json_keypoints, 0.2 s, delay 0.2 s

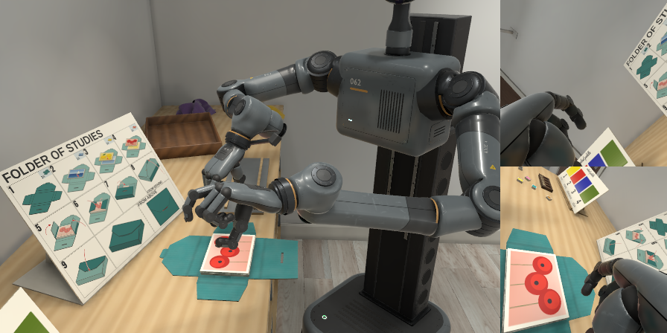R 568 -101 93, 0 -1 -100, 100 2 0, 35, tips 17 11 112, 27 81 113, 6 44 75, -13 40 67. L 765 108 190, 75 -15 -64, -55 38 -74, 35, tips 17 -11 113, 27 -81 114, 6 -44 75, -13 -40 67. Base. Camera 1092 640 585, -58 -71 -40, -77 64 -3
{"right": {"points": [568.3, -100.1, 213.4, 540.4, -101.5, 93.5, 595.4, -100.4, 93.3], "thumb": [17.2, 11.1, 112.3], "index": [27.0, 81.5, 113.5], "middle": [5.6, 43.8, 75.2], "ring": [-13.1, 40.2, 67.0]}, "left": {"points": [674.7, 126.1, 267.2, 749.8, 118.8, 170.0, 780.3, 97.9, 210.5], "thumb": [17.3, -11.2, 112.8], "index": [27.0, -81.3, 114.0], "middle": [5.6, -44.0, 74.8], "ring": [-13.1, -40.3, 66.9]}, "base": [0.0, 0.0, 0.000]}

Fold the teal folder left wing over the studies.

{"right": {"points": [568.4, -100.2, 213.6, 540.5, -101.5, 93.7, 595.5, -100.4, 93.6], "thumb": [17.2, 11.0, 112.2], "index": [26.9, 81.5, 113.3], "middle": [5.6, 43.7, 74.9], "ring": [-13.1, 40.2, 67.5]}, "left": {"points": [706.0, 111.9, 206.2, 730.4, 117.3, 85.7, 778.7, 102.5, 107.3], "thumb": [17.4, -11.2, 112.8], "index": [27.4, -81.4, 114.1], "middle": [5.6, -44.0, 74.9], "ring": [-13.2, -40.4, 67.0]}}
